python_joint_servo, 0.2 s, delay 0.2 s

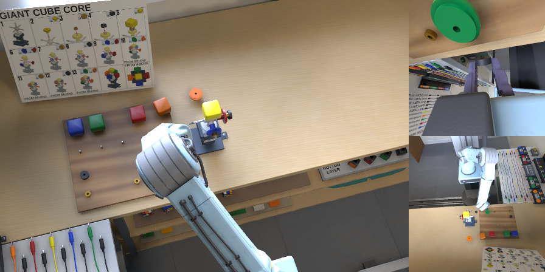R joints -31 56 -24 109 38 62 -37, 465 171 54, -35 29 -89, -26 -94 -21, 24. Torso joints 553. Base. Camera 82 234 1336, 36 -16 -92, -28 -96 6
arm.servo_j([-0.541, 0.970, -0.415, 1.897, 0.672, 1.082, -0.651])
arm.gripper.move(0.024)
torso.move(0.553)
base.move(0.000, 0.000, 0.000)

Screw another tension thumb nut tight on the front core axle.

arm.servo_j([-0.213, 0.748, -0.300, 2.188, 1.151, 0.903, -1.262])
arm.gripper.move(0.011)
